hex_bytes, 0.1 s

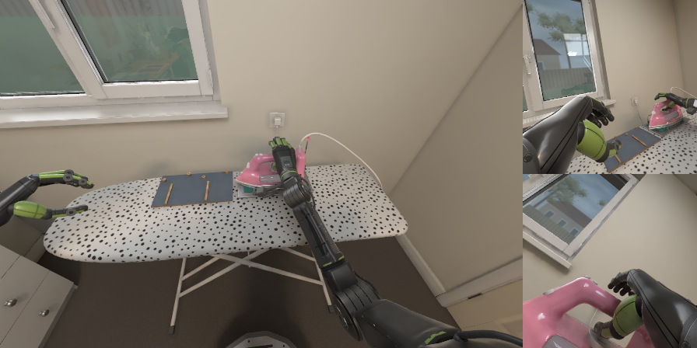R 46 440 580, -18 51 84, -10 -86 50, 67, tips 16 7 125, 21 89 125, 4 90 125, -13 90 121, -28 92 108. L -408 336 284, 64 63 44, -6 61 -79, 36, tips 15 -22 124, 21 -73 126, 4 -72 125, -13 -73 121, -28 -75 109. Base. Head -6 43. Camera 1433, 0 68 73, 100 0 0

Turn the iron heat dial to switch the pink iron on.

7CC80280E8008008003658057ED7F9800800800800800800800800800800800800800800800800800800A03800800800800800800800800800800800800800800800800800800800800
